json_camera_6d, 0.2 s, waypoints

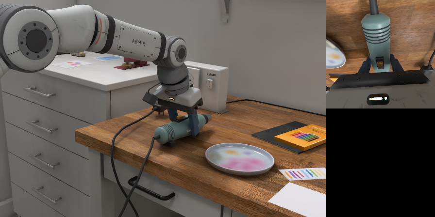R 59 49 978, 21 81 55, -75 -22 62, 52. Camera 366, 3 -95 -30
{"arm": {"position": [0.059, 0.049, 0.978], "rotation": [-0.627, 0.540, -0.562, -0.751, -0.224, 0.621], "gripper": 0.052}}

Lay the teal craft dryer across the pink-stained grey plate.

{"arm": {"position": [0.072, 0.033, 0.962], "rotation": [-0.669, 0.526, -0.525, -0.708, -0.237, 0.666], "gripper": 0.042}}
